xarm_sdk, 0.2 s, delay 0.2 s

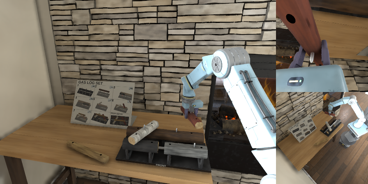R 476 -394 145, 0 -1 -100, 75 66 0, 43. Base. Camera 189 520 615, 52 -78 -33, -84 -55 -2
arm.set_servo_cartesian([476.4, -393.5, 144.5, -180.0, 0.4, 131.1])
arm.set_gripper_position(507)
base.move(0.0, 0.0, 0.0)

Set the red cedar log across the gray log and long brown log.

arm.set_servo_cartesian([458.3, -298.3, 154.3, -179.9, 0.2, 141.4])
arm.set_gripper_position(392)
base.move(-0.2, 0.0, 0.0)
